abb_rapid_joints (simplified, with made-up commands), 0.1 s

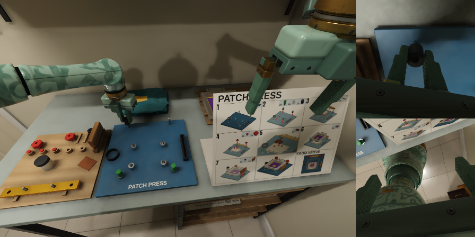R joints 141 47 -97 118 -96 120 -149, 374 -187 325, 0 -1 -100, 1 -100 1, 110. L joints 105 33 -109 76 124 -90 61, 589 226 67, 0 1 -100, -12 -99 -1, 23. Torso joints 272. Base. Camera 175 2 489, 71 1 -71, 2 -100 0
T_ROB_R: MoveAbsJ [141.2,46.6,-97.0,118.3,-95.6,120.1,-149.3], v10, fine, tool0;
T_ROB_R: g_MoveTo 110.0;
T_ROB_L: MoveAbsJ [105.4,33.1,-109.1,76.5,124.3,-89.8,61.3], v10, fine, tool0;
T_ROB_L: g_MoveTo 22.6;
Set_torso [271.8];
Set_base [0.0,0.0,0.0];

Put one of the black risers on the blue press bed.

T_ROB_L: MoveAbsJ [104.7,33.0,-109.1,76.2,123.7,-89.2,61.0], v40, fine, tool0;
T_ROB_L: g_MoveTo 16.7;
Set_base [0.0,-0.1,0.0];
